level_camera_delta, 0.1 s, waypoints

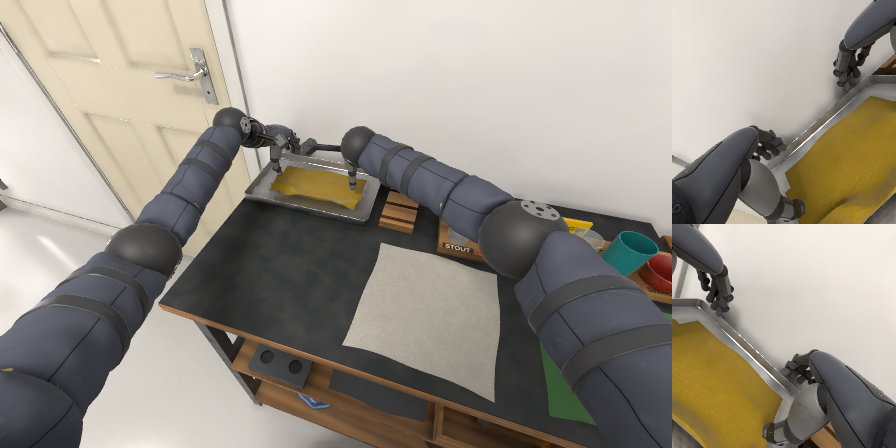R 48 462 639, 3 97 24, 11 -24 96, 72, tips 15 3 124, 21 90 125, 4 90 125, -13 90 122, -28 92 108. L -132 463 692, 11 97 21, -44 23 -87, 72, tips 15 -3 124, 21 -90 125, 4 -90 125, -13 -91 121, -28 -90 108. Base. Head 7 46. Camera 522, 0 72 70, 100 0 0

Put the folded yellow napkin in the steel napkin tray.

R501528503501500500499t499500500i500500500m500499500r500499500l500500501 L500527503502499499501t500500500i500500500m500501500r500500500l500500500 B500500500 E499500
